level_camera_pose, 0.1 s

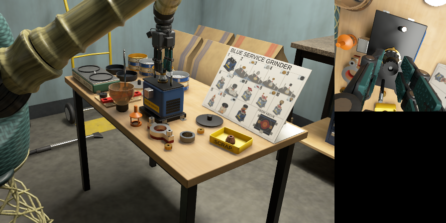R -8 397 1314, 0 100 -1, 83 0 55, 32. Base. Camera 611, 1 41 91, 100 -2 0
R498599579500600499583500555032 B500500500

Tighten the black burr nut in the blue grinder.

R498599579500600500549500587032
